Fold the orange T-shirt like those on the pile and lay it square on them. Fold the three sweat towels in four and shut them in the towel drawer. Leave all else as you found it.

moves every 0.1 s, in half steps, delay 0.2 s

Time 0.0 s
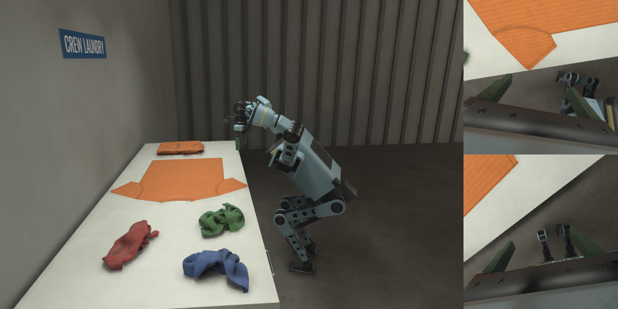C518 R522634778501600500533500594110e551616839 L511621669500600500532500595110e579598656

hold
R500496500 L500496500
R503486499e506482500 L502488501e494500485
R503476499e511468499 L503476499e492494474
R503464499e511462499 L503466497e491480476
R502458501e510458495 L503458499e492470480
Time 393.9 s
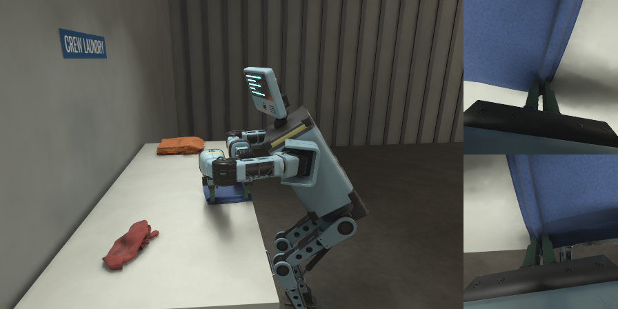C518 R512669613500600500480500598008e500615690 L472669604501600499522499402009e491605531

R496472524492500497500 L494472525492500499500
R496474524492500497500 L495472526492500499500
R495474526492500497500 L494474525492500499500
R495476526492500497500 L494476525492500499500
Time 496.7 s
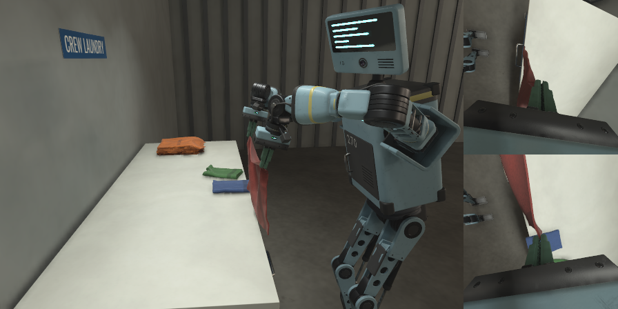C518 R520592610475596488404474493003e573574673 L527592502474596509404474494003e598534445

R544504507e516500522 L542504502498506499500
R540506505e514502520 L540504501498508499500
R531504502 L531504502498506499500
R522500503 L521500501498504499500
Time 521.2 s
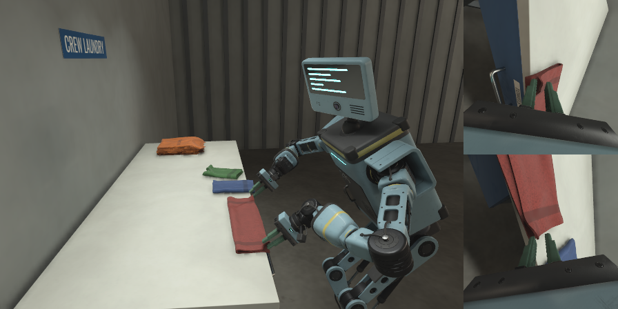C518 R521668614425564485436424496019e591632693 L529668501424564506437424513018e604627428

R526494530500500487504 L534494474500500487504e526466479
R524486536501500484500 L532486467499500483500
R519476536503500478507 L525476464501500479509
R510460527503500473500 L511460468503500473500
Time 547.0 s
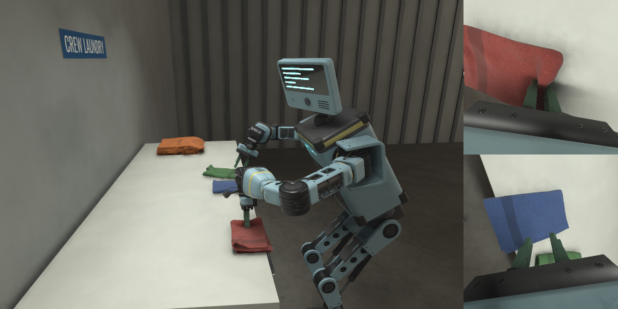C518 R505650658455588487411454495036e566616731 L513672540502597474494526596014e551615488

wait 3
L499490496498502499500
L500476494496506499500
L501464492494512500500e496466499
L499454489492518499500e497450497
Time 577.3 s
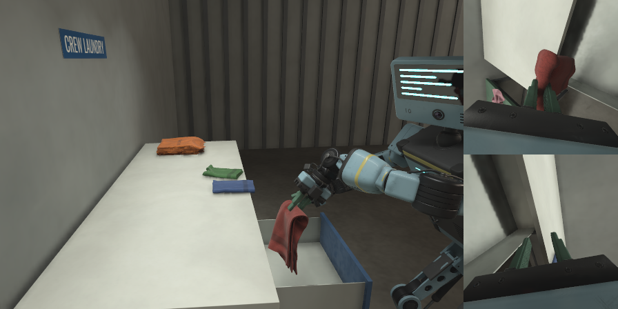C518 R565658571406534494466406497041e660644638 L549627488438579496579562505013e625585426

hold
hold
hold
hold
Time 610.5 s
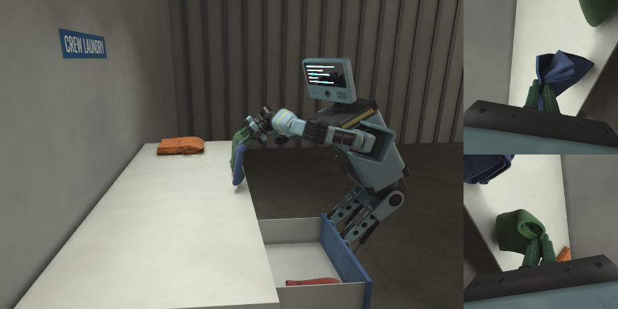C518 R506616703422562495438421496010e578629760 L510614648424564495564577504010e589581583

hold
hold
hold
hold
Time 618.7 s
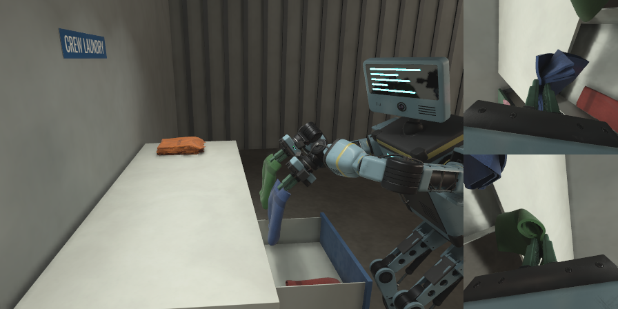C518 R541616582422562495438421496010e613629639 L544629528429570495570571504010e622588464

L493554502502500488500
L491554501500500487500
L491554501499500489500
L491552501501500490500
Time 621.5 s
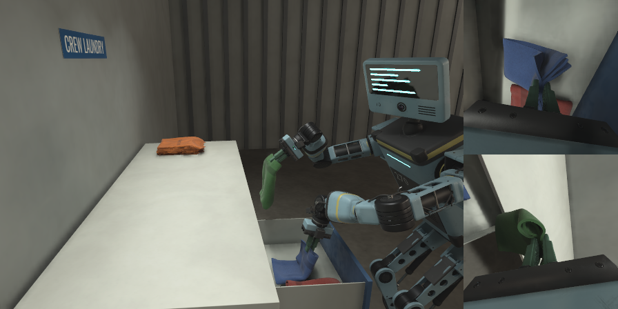C518 R541616582422562495438421496010e613629639 L578697529476597498597524506010e622619465

L525550502503500486500
L521548501500500487500
L516538501499500489500
L510526501501500492500
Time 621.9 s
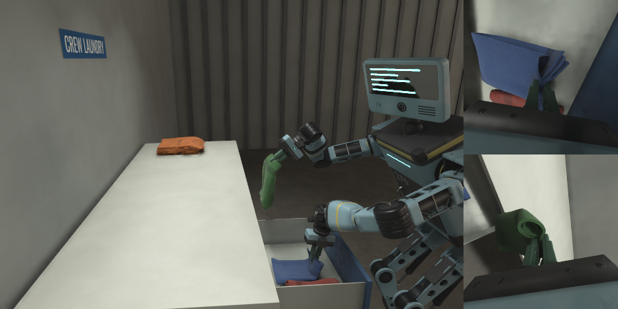C518 R541616582422562495438421496010e613629639 L583708529486599499599514506010e623625466

L504514499
hold
hold
hold
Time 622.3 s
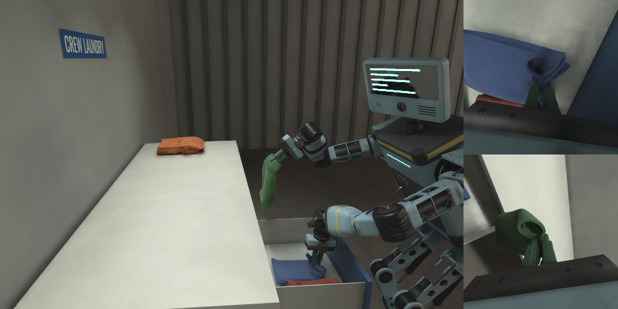C518 R541616582422562495438421496010e613629639 L584712529490599499599511507010e623627467

hold
hold
hold
L502490501501500498500
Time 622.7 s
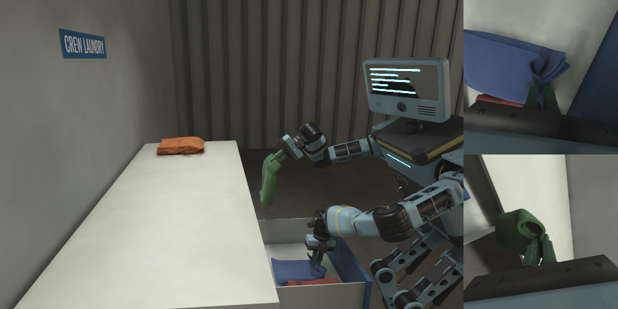C518 R541616582422562495438421496010e613629639 L584712529490599499599511507010e623627467

L504480501499500496500
L504474501500500494500e496480499
L504472499500500494510
L506474500500500494500
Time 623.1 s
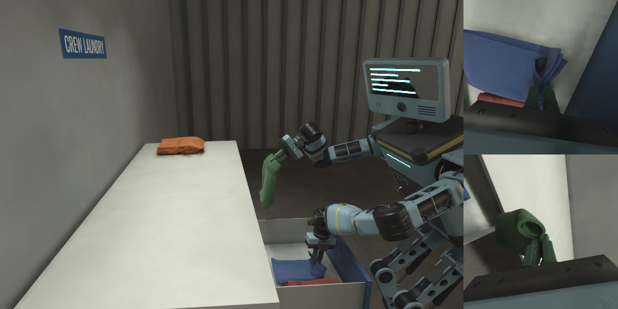C518 R541616582422562495438421496010e613629639 L585708530492600499599508506010e623625467

L508482501501500492528
L506484500501500492500
L506486500501500492524
L506486500
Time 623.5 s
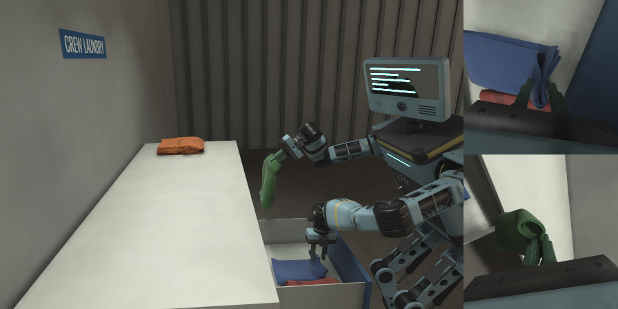C518 R541616582422562495438421496010e613629639 L586704530497600500600503506042e622623466

L504480499
L500470500
L496460499499500502500
L493450496499500508500
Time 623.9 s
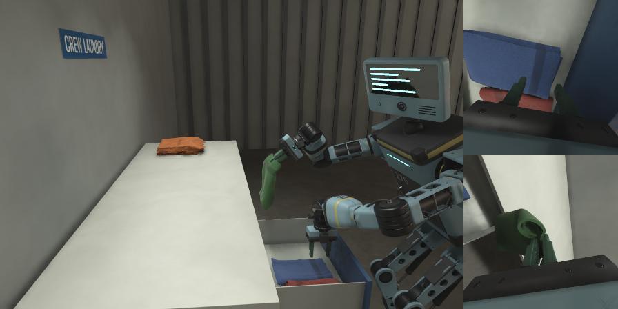C518 R541616582422562495438421496010e613629639 L587699530499600500600501506058e622620465

L490446492501500511500e499464483
L491450490499500510500
L492462491499500508500
L495480496500500506500
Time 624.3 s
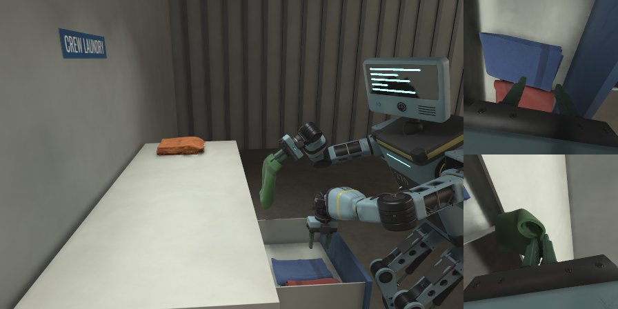C518 R541616582422562495438421496010e613629639 L585688528492600499599508507058e622614462

L499494497499500502500
hold
hold
hold
R499508489501500498500 L499492496500500500497
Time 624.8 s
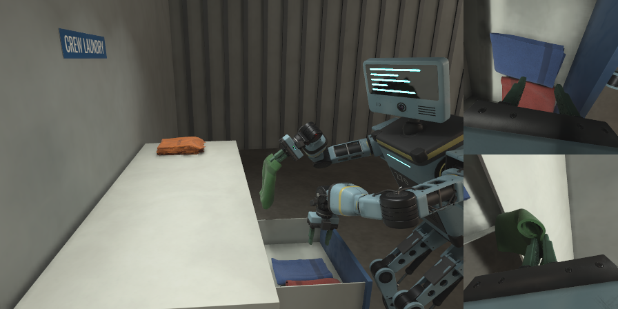C518 R541616582422562495438421496010e613629639 L585685527490599499599511506058e623612460

R501516477499500496500 L499482489499500502494
R501524466501500492500 L501472484
R500530462501500492500 L504468482501500503494
R498536461501500492500 L505468480501500503500
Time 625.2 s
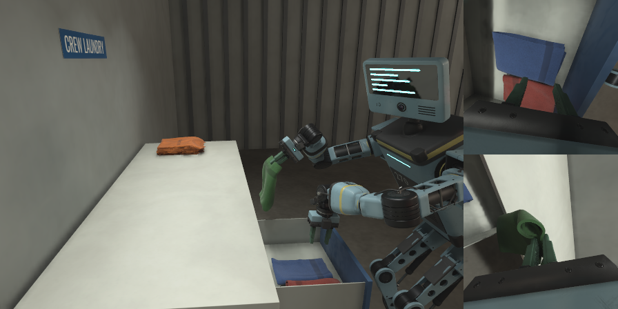C518 R541619577424564495436423496010e613629635 L585681525489599499599511506052e624610458

R500540464501500490500 L508472482499500502496
R499544472501500490500 L508474484499500504500
R497550478501500490500 L509476486499500502496
R496552482500500487500 L512480489499500502500
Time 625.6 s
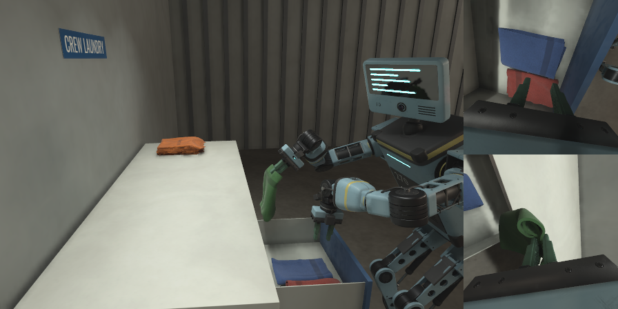C518 R541628570428569496431428496010e612631629 L586675521486599499599514506042e626607453

R496552486500500487500 L511484491499500502496
R496552488501500490500 L513486492
R496552488501500490500 L516486495500500500496
R497552490499500489500 L516490495e508488488
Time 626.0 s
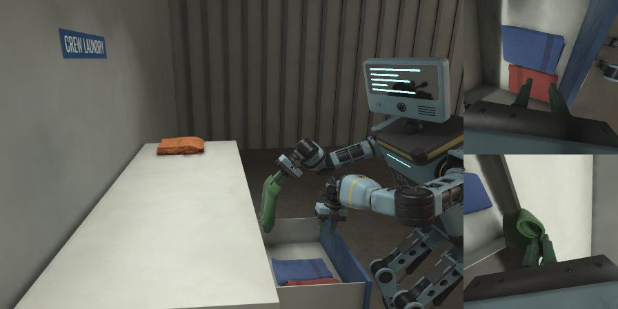C518 R540640566434575496425434495010e613635626 L589671519485599499599515506034e628605450

R496552492499500489500 L519494494500500500496e508490488
R498554495501500490500 L521496494e508496488
R499556496501498490500 L523500495499500502496e508500488
R499552497501498492500 L525498496e509498486
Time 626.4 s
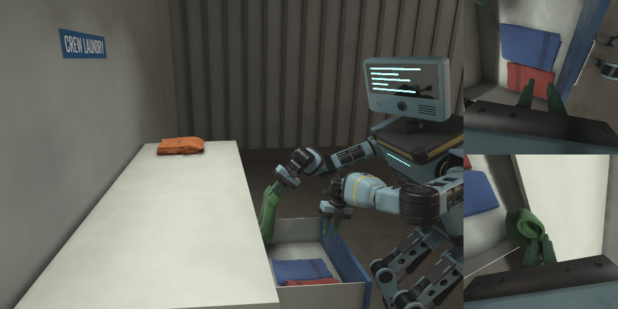C518 R539652565440580496420440495010e615638624 L593669518485599499599515506026e630603448

R501554498501500492500 L531500496500500500495e509500486
R501552498501500492500 L535500497499500502500e508498488
R503550499501500492500 L539500496499500502497
R513546498501500492500 L547502497
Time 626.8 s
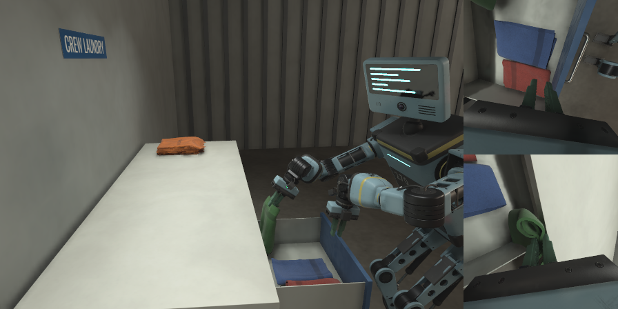C518 R539664564445583496417445495010e617641622 L600669517483598499598517506017e632603445

R525538500501500492500 L551506498499500502500
R537530504501500490500 L549508500
R545528505501500490500 L544510500501500503500
R549526504499500491500 L540516501
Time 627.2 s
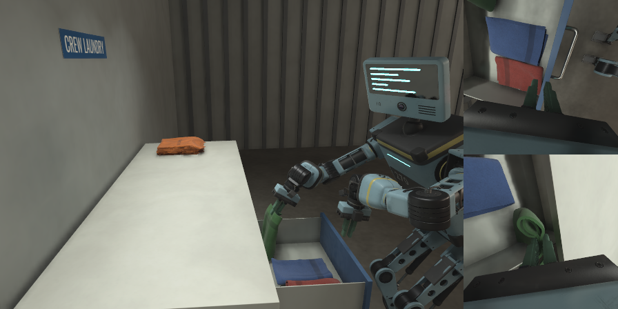C518 R544673564450587497414450494010e619646623 L610670517481598499598519506014e634604443

R550526502499500489500 L533518503499500502500
R547526503501500490500 L523520501
R547528503501500490500 L518522502e497508503
R546534503502500488500 L515522501499500502500
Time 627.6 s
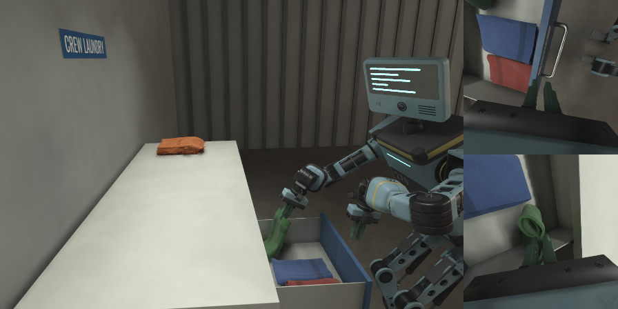C518 R555678565456590497411456494010e623651626 L618674517479598499598521506014e634607442

R544536502502500488500 L508520501
R539538503500500487500 L506522500
R537540502500500487500 L504522501501500503500
R537542502500500487500 L502522501
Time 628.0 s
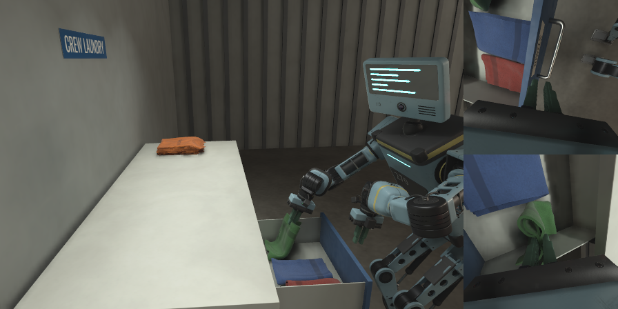C518 R565686566463593497407463494010e627656628 L620679517479598498597521506014e634610443

R535542501502500488500 L503522499
R533542503503500486500 L503522499499500502500
R533544503501500484500 L500522500
R531546502501500485500 L499522502
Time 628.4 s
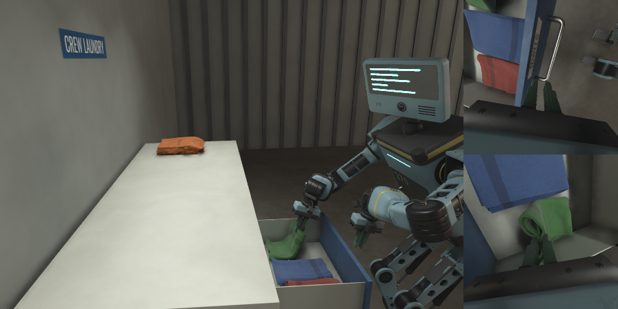C518 R573695566472596498404472494010e630660629 L621684517477597499597523506014e634613443

R529548501501500485500 L500520500499500502500
R529548501501500484500 L498518499
R527548501500500481500 L498516499501500503500
R518538502501500484500 L498512499
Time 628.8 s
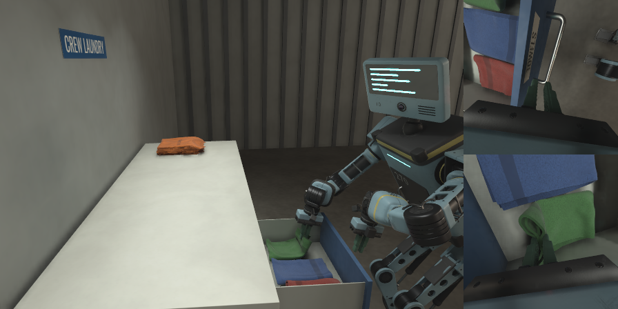C518 R579706567483599499402483494010e634664628 L620688517476597498597524506014e634616444

R510526501501500490500 L498508499499500502500
R506512500500500494500
hold
R500500500
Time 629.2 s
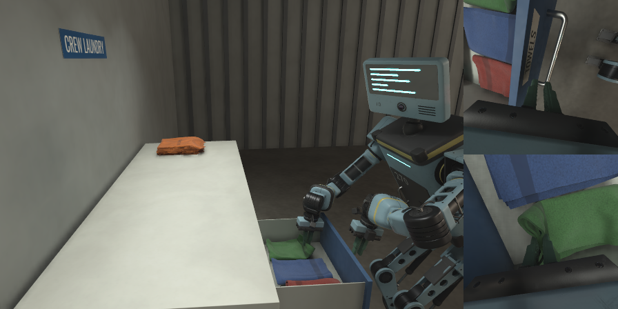C518 R582712567491600499401491494010e635665627 L620690517474597498596526506014e634617444

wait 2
R502492501
R502484501
R502476501501500498500
R504472501501500496500
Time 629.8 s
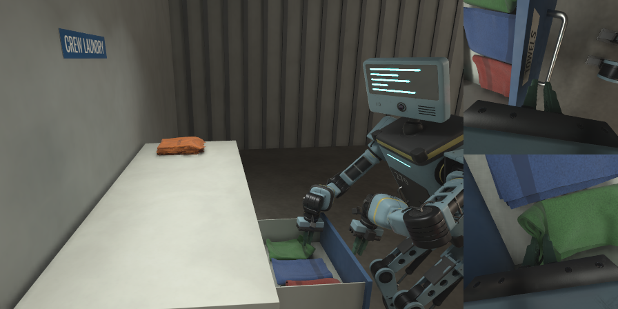C518 R583711567491600499401491494010e634665627 L620690517474597498596526506014e634617444

R506470500
R505472498
R503478499
R503482499
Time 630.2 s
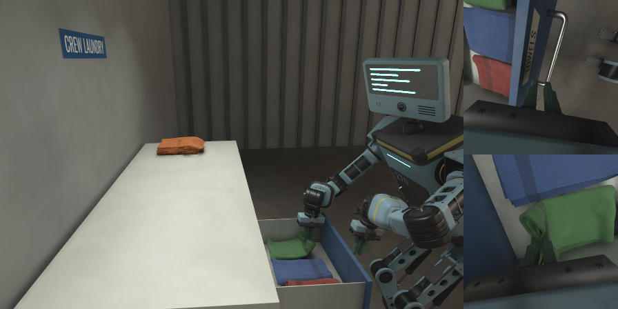C518 R584705567493600500400493494010e633663627 L620690517474597498596526506014e634617444

R502490501
hold
hold
hold
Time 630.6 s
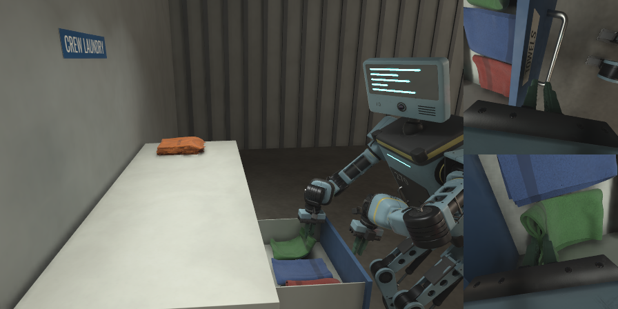C518 R584702567493600500400493494010e633663627 L620690517474597498596526506014e634617444

hold
hold
hold
hold
